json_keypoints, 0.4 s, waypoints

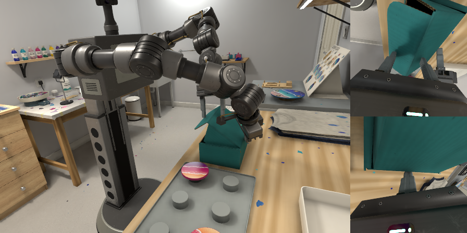R 703 -76 81, -5 50 -86, -58 69 43, 0. L 567 -63 155, 15 -33 -93, 99 6 14, 64. Base. Camera 816 -762 449, -48 80 -37, 87 49 -8
{"right": {"points": [708.6, -135.7, 184.4, 708.6, -82.6, 76.3, 697.0, -68.8, 84.9]}, "left": {"points": [548.8, -22.6, 266.4, 608.5, -60.1, 160.7, 525.4, -65.2, 148.9]}, "base": [0.0, 0.0, 0.000]}

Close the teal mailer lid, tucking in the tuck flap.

{"right": {"points": [693.1, -136.7, 178.5, 693.0, -84.5, 69.8, 679.3, -68.4, 80.1]}, "left": {"points": [549.7, -23.0, 266.0, 608.8, -60.4, 160.0, 526.3, -65.5, 148.6]}}
